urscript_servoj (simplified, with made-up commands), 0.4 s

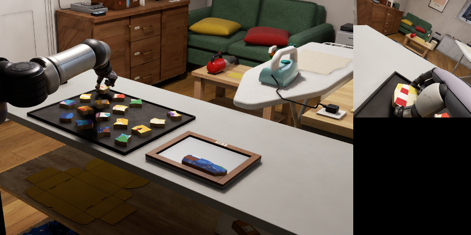R joints 97 14 52 49 -87 -29 75, 726 -63 876, 14 38 -91, 94 -35 0, 28, tips 12 9 105, 13 63 105, 5 37 58, -8 34 52. Torso joints 742. Base. Camera -913 -849 1522, 88 26 -39, 29 -96 3
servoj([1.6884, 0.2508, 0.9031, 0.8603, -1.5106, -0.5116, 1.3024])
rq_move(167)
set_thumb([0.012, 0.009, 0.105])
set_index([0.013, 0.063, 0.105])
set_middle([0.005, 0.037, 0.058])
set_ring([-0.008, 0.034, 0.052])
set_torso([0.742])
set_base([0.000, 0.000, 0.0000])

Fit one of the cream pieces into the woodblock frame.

servoj([1.9273, 0.5612, 0.7924, 1.3197, -1.7111, -0.4938, 1.5073])
rq_move(213)
set_thumb([0.013, 0.022, 0.104])
set_index([0.014, 0.051, 0.103])
set_middle([0.005, 0.037, 0.055])
set_ring([-0.008, 0.034, 0.050])
set_base([0.000, 0.000, 0.0001])
